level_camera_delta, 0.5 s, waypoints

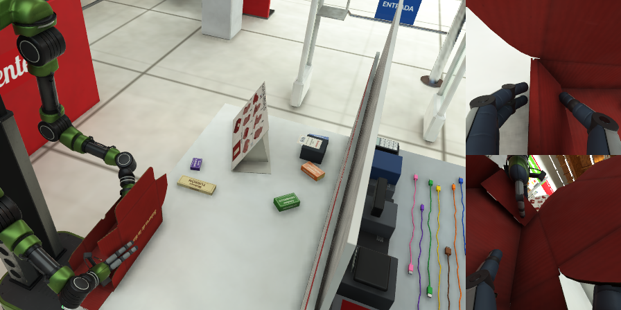R -315 1185 835, 62 1 79, 42 -85 -32, 126, tips 0 -75 145, 12 74 146, -12 74 147. L -264 1214 1039, 67 61 -43, -48 -9 -87, 48, tips 0 33 145, 12 -32 146, -12 -32 147. Base. Camera 1261, 4 65 76, 100 -6 0

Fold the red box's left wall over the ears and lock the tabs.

R498508500496501499500t500475485i500499500m500499500 L499523497504496498499t500499500i500500500m500500499 B500500500
